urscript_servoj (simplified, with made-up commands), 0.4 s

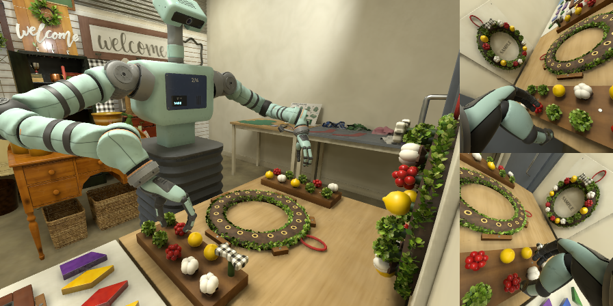R joints 23 71 -34 110 83 -55 16, 441 -296 115, 0 0 -100, 81 58 0, 40, tips 13 14 104, 18 67 105, 4 67 105. L joints 9 67 -17 112 85 -62 10, 415 330 111, -1 0 -100, -82 57 1, 45, tips 13 -12 105, 18 -69 105, 4 -70 105. Torso joints 329. Base. Camera 824 -510 396, -68 68 -27, 71 71 0
right: servoj([0.4073, 1.2337, -0.5931, 1.9236, 1.4437, -0.9550, 0.2817])
right: rq_move(128)
right: set_thumb([0.013, 0.014, 0.104])
right: set_index([0.018, 0.067, 0.105])
right: set_middle([0.004, 0.067, 0.105])
left: servoj([0.1572, 1.1666, -0.2987, 1.9514, 1.4866, -1.0765, 0.1776])
left: rq_move(112)
left: set_thumb([0.013, -0.012, 0.105])
left: set_index([0.018, -0.069, 0.105])
left: set_middle([0.004, -0.070, 0.105])
set_torso([0.329])
set_base([0.000, 0.000, 0.0000])

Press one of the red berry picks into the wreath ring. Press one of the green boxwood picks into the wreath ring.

right: servoj([0.3623, 1.1513, -0.6344, 1.7981, 1.4599, -0.8626, 0.0342])
right: rq_move(117)
right: set_thumb([0.013, 0.011, 0.105])
left: servoj([0.2402, 1.0148, -0.4083, 1.7940, 1.4479, -1.0436, 0.0031])
left: rq_move(116)
left: set_thumb([0.013, -0.011, 0.105])
left: set_index([0.018, -0.067, 0.105])
left: set_middle([0.004, -0.068, 0.105])
set_base([0.000, 0.000, -0.0002])
